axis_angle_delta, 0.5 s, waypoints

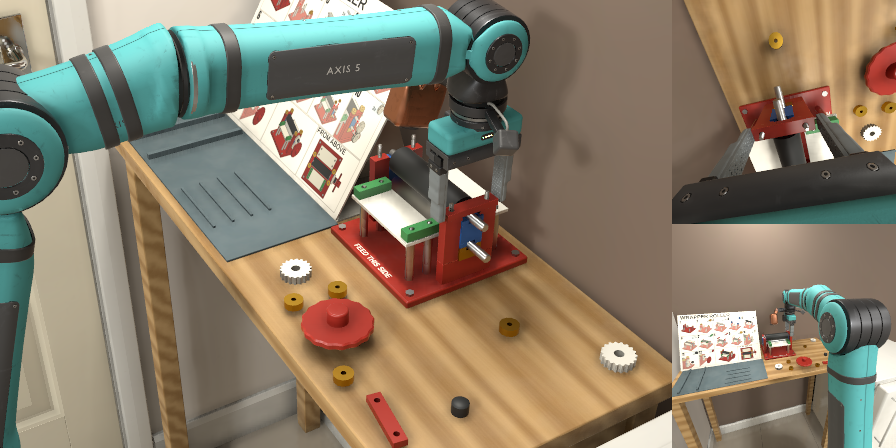R 744 -132 125, 0 0 -100, -99 11 0, 85. Base. Camera -31 -902 837, 49 66 -57, 81 -59 0

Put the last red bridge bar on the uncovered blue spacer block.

position: -2.5 -1.5 5.4; rotation: 0.00 0.01 -1.00 10.0; gripper: 8.8
base: 0.0 0.0 0.0
